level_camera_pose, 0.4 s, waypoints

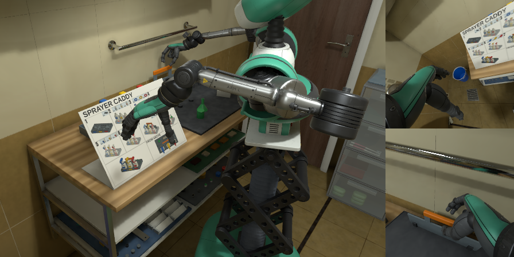R -118 616 1733, -41 86 -31, -79 -17 58, 38, tips 15 20 124, 24 73 126, 6 73 125, -10 40 66, -21 39 59. L -93 462 718, 1 100 0, 96 -1 -27, 96, tips 15 12 123, 21 -106 124, 4 -106 125, -12 -107 122, -28 -104 102. Base. Camera 797, 2 52 86, 100 -4 0
R470654683459586469421483558038t500500500i500500500m500500500r500500500l500500500 L477615430501600500596499473096t500500500i500500500m500500500r500500500l500500500 B500500500

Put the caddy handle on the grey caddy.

R467655686458585470422482560039t500499500i500501500m500501500l500500499 L477616429
